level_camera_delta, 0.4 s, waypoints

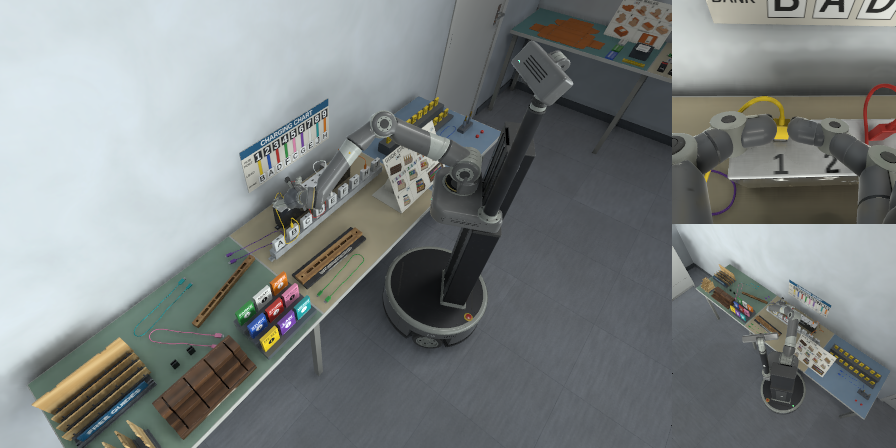R -249 1281 1248, -58 57 58, 71 0 71, 8, tips 0 -18 159, 30 120 161, 0 13 161, -30 121 160. Base. Camera 1442, 0 76 65, 100 0 0

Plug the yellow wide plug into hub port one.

R501501500478500474492t500509495i500488509m500487493r500488509 B500500500
